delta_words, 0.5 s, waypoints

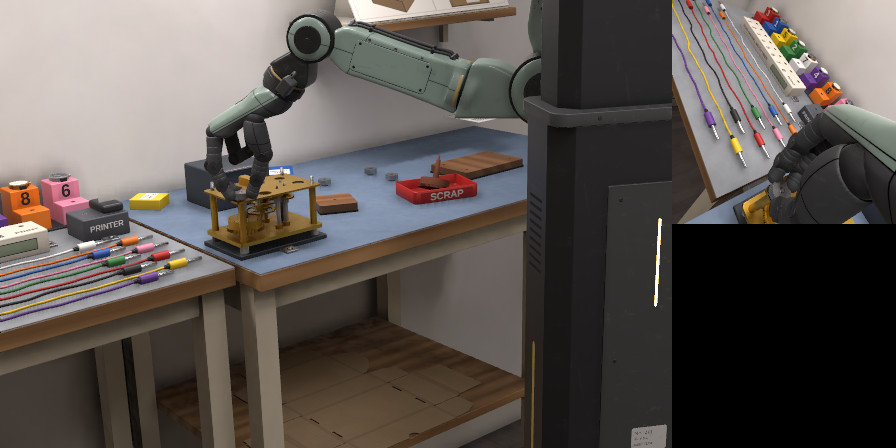R -162 398 1535, -1 100 0, -95 -1 31, 12, tips 16 41 148, 31 70 150, 7 73 149, -14 52 67. Base. Camera 510, -1 29 96, 100 4 0

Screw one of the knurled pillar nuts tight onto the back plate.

R away 2 cw 12 close 12t511523492i497489496m500488495r500500500 B500500500
